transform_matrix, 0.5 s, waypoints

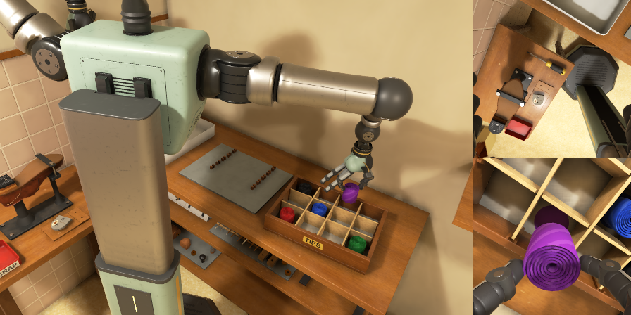R 333 -615 154, 1 -2 -100, -33 94 -2, 47, tips 0 -33 144, 23 104 128, 0 31 146, -23 104 128. L 372 371 507, 0 0 -100, 0 -100 0, 126, tips 0 76 145, 23 -74 147, 0 -74 147, -23 -74 147. Base. Camera -703 -396 951, 80 16 -58, 22 -97 4
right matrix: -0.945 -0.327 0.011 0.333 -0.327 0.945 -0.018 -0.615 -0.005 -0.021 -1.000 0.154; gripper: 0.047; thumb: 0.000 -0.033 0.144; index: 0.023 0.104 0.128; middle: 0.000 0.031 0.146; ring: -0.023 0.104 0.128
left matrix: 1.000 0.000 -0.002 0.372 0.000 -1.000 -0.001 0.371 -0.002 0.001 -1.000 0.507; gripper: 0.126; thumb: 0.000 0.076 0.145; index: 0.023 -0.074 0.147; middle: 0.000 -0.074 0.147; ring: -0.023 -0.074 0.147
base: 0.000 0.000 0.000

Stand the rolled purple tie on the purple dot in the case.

right matrix: -0.943 -0.333 0.007 0.332 -0.333 0.943 -0.022 -0.619 0.000 -0.023 -1.000 0.143; gripper: 0.032; thumb: 0.000 -0.025 0.143; middle: 0.000 0.019 0.144
left matrix: 1.000 0.000 -0.002 0.373 0.000 -1.000 0.000 0.372 -0.002 0.000 -1.000 0.507
